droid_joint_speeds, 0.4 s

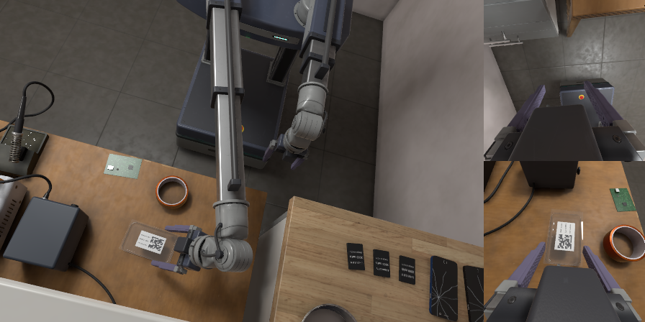R joints -15 235 235 -38 -102 106, 881 -87 40, -3 -63 -78, -100 7 -1, 77. L joints 0 41 58 0 -90 0, 549 171 -13, 0 0 -100, 0 -100 0, 80. Torso joints 486. Camera 986 -24 892, -41 8 -91, -21 96 18

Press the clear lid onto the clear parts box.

[0.03, -0.002, -0.002, 0.12, 0.03, -0.02, 0.20, 0.00, 0.000, 0.000, 0.00, 0.00, 0.00, 0.00, 0.000]
